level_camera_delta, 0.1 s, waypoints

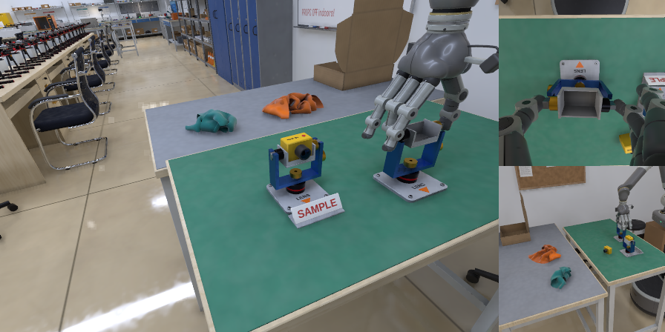R 325 247 511, -1 100 0, -95 -1 -31, 110, tips 0 -71 176, 30 96 176, 0 62 178, -30 94 177. Camera 384, -4 52 85, 100 8 0

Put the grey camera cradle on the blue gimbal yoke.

R500508500500498499486t500515501i500500500m500480500r500500500
